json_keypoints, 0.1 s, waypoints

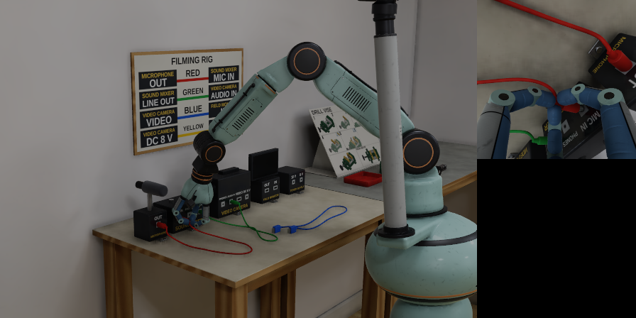R 485 351 37, 33 0 -95, 94 5 33, 4, tips 0 -10 133, 11 3 133, -9 2 132. Base. Camera -743 1527 603, 65 -73 -21, -75 -66 0
{"arm": {"points": [446.1, 351.3, 150.8, 473.7, 350.6, 33.5, 496.6, 351.9, 41.3], "thumb": [0.0, -9.9, 132.8], "index": [10.5, 3.5, 133.3], "middle": [-9.1, 2.3, 132.0]}, "base": [0.0, 0.0, 0.000]}

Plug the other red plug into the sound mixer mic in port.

{"arm": {"points": [452.4, 351.6, 151.6, 479.3, 351.0, 34.1, 500.4, 352.2, 41.1], "thumb": [0.0, -8.9, 132.5], "index": [7.9, 4.6, 132.4], "middle": [-8.0, 4.9, 132.3]}, "base": [0.4, 0.1, -0.001]}
